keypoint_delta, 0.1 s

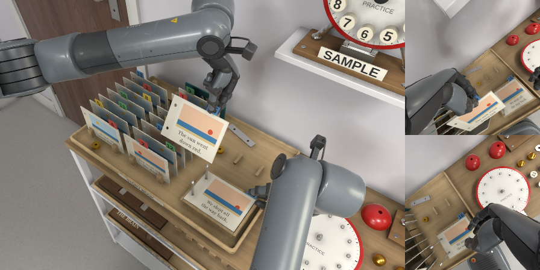R 137 596 347, -73 54 41, 60 80 0, 18, tips 17 29 124, 25 64 125, 6 64 125, -13 40 66. L 36 477 500, -28 88 -38, -51 -47 -72, 0, tips 17 -40 122, 24 -53 124, 6 -53 124, -13 -42 57. Base. Camera 727, 2 75 66, 100 -2 0

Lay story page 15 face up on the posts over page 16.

R497484504497488507498486518t500500500i500500500m500500500r500500500 L501502499499498496499498496t504472486i499517492m500514492r500501501 B500500500
